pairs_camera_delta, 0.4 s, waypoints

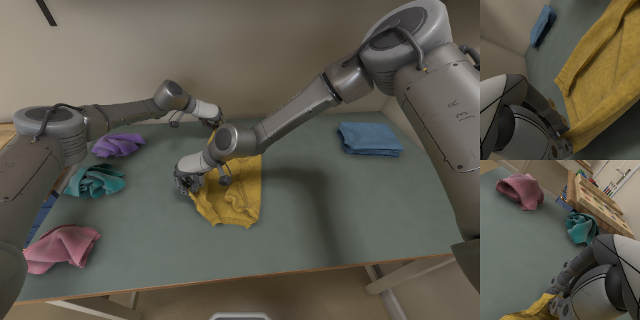R -146 89 605, -11 68 73, -99 -15 -1, 0, tips 19 49 132, 27 61 136, 6 59 135, -11 54 132. L -105 -135 835, 8 34 94, -100 6 7, 0, tips 18 -47 132, 24 -63 136, 7 -60 135, -11 -57 132. Base. Head 0 46. Camera 1342, 0 -69 -72

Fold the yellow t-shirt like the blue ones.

R: position x=+32 y=-5 z=-8 rotation rx=+0.5 ry=-5.6 rz=+5.4 thumb thumb_x=+3 thumb_y=+30 thumb_z=-17 index index_x=-6 index_y=-23 index_z=-11 middle middle_x=+0 middle_y=-12 middle_z=-6 ring ring_x=+0 ring_y=+0 ring_z=+0 | L: position x=+20 y=-4 z=-6 rotation rx=+2.8 ry=-6.0 rz=+5.9 thumb thumb_x=+1 thumb_y=-12 thumb_z=-4 index index_x=-1 index_y=+12 index_z=-4 middle middle_x=+0 middle_y=+5 middle_z=-2 ring ring_x=+0 ring_y=+1 ring_z=+0 | base forward=+0 left=+0 turn_left=+0.0
